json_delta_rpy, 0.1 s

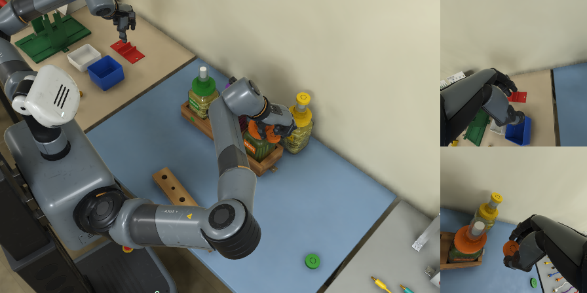R 572 -187 241, -1 -1 -100, 93 -36 0, 36, tips 17 19 123, 26 71 125, 6 72 124, -14 43 57. L 442 411 252, 1 0 -100, -71 -71 -1, 48, tips 17 -14 124, 26 -78 125, 6 -79 125, -13 -40 66. Base. Camera -1 -706 1207, 35 47 -81, 81 -58 1

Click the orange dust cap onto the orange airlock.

{"right": {"position": {"x": 6.9, "y": 17.8, "z": 9.2}, "rotation": {"roll": 0.1, "pitch": -0.1, "yaw": 3.7}, "grip": 0.21}, "left": {"grip": 0.49}}
